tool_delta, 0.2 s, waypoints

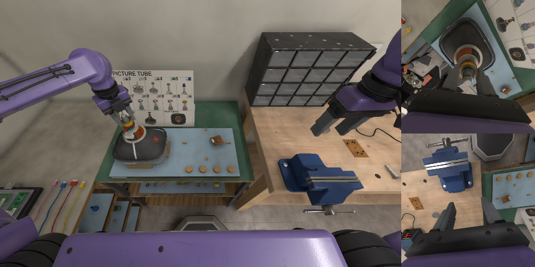R 344 304 233, 0 100 0, -100 0 -5, 60. L -284 411 362, 0 100 0, 73 0 68, 40. Base. Camera 1402, 0 81 58, 100 0 0

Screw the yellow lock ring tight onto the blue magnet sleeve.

R500500500 L499500500500500578490 B500500500
